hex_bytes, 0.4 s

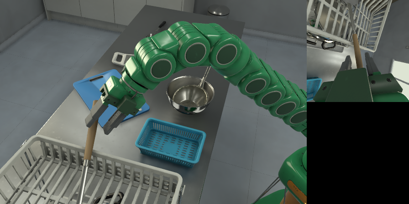R -122 549 508, -62 73 -28, -72 -68 -17, 44. Camera 1894, 2 68 73, 100 -2 0

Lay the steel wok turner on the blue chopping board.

80B8099167FA8017EF88F
